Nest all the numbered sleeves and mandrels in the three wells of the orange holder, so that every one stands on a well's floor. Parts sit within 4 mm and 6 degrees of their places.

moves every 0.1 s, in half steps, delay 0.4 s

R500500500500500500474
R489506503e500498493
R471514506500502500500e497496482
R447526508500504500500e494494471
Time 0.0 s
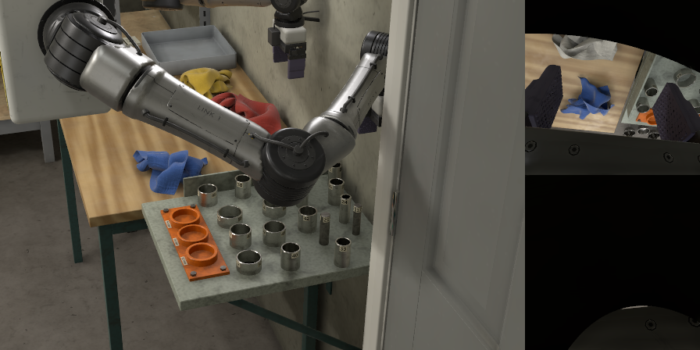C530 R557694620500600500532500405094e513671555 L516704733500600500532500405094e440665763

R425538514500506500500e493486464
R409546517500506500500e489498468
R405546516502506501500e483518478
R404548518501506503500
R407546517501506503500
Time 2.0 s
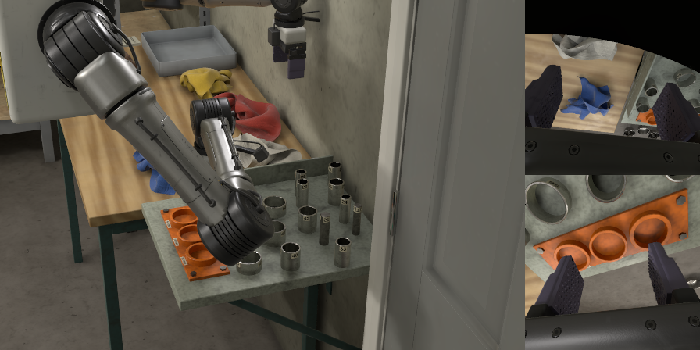C530 R474735634500600500514500401068e492699555 L516704733500600500532500405094e440665763

hold
hold
B500500502
B500500512
B500500530
B500500547
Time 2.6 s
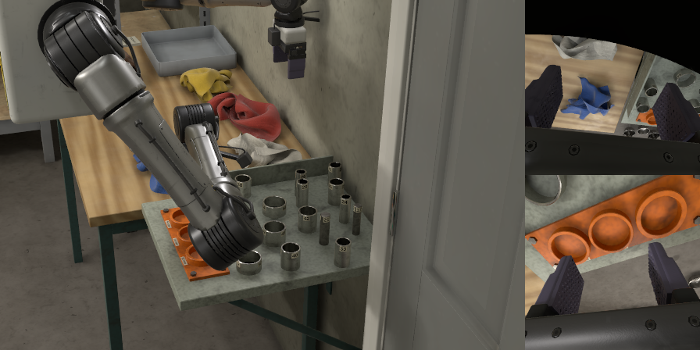C530 R468738636500600500513500401068e487704557 L516704733500600500532500405094e440665763

R498500503 B500500556
B500500556
B500500548
B500500533
B500500514
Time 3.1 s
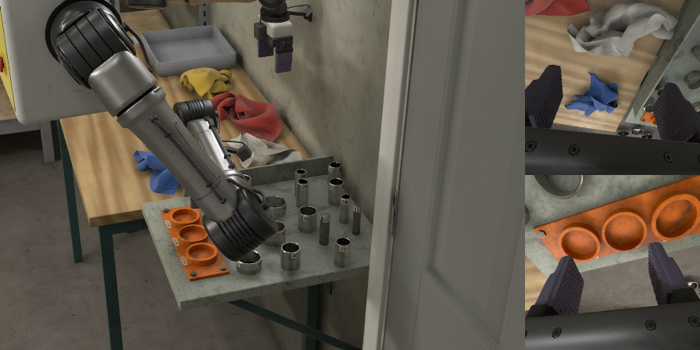C530 R467738642500600500523500403068e493703564 L505704744500600500542500409094e430665766

hold
hold
hold
hold
R500498500 L500498500
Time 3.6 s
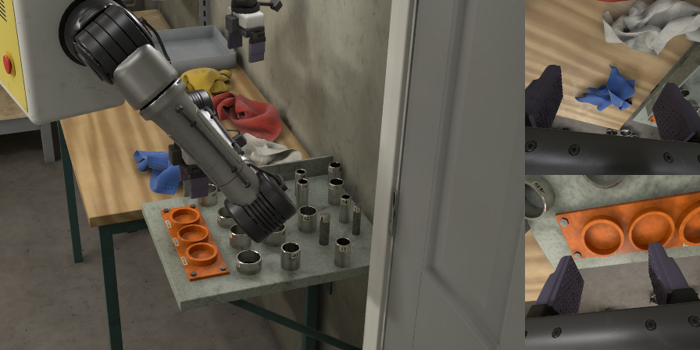C530 R465738650500600500535500406068e502704578 L490704756500600500553500415094e410665768

R500490500e500490500 L500490500e500490500
R500474500e500474500 L500474500e500474500
R502458501e500460500 L500458500e500460500
R502448501e502456501 L500448500e500454500
R500448500e501456503 L500448500e502454501
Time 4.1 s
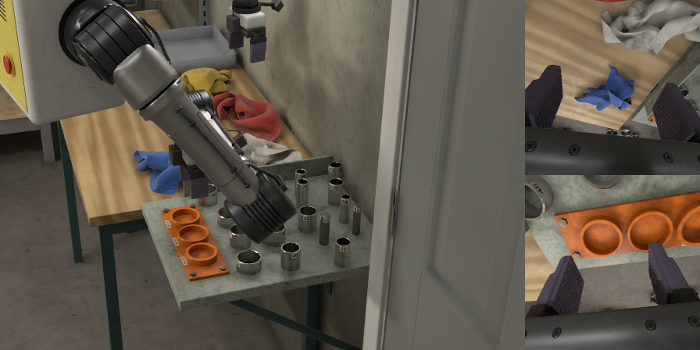C530 R465737650500600500535500406068e502704578 L490703755500600500553500415094e410665768

R500456500e502458501 L500456500e500456500
R500460500e500458500 L500460500e500458500
R500460500e500458500 L500460500e500458500
R500466500e498460499 L500466500e498462499
R500482500e498470496 L500482500e498474499
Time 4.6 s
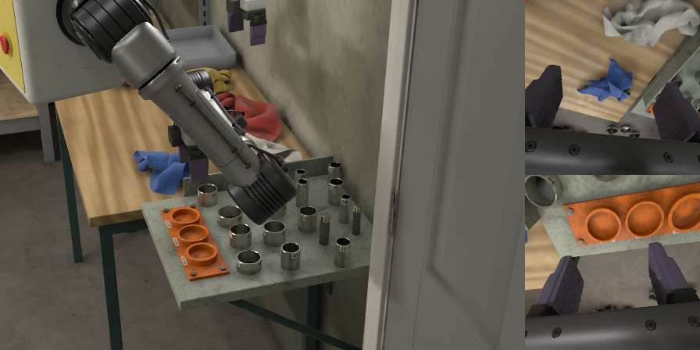C530 R465724650500600500535500406068e502692578 L490690755500600500553500415094e410653768

hold
hold
hold
hold
R511508504
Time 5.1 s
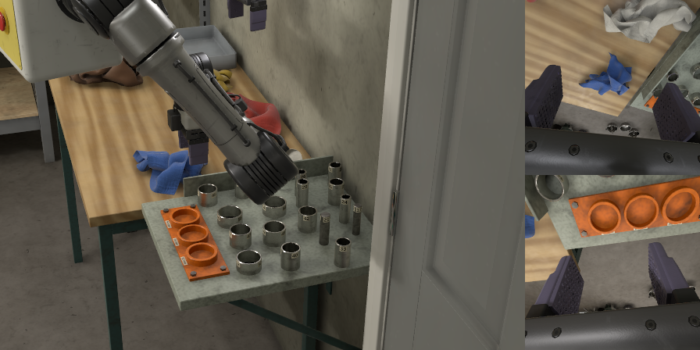C530 R466718650500600500535500406068e502684578 L490684756500600500553500415094e410645768

R525522508
R540542511
R547562515
R548576517500502500500
R548578514
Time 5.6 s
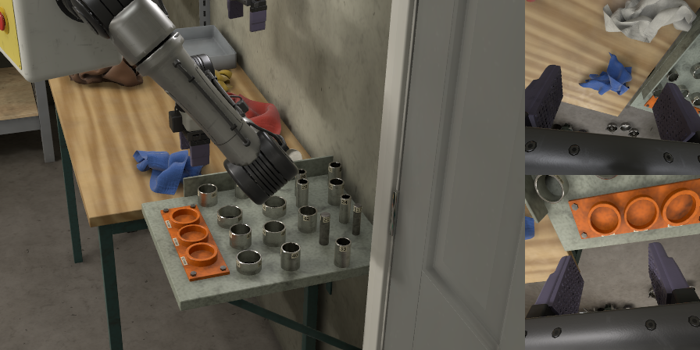C530 R468720651500600500535500406068e502683577 L490684755500600500553500415094e410645768

R546578513
R540574511e498504508
R526562511
R513542505
R503520502
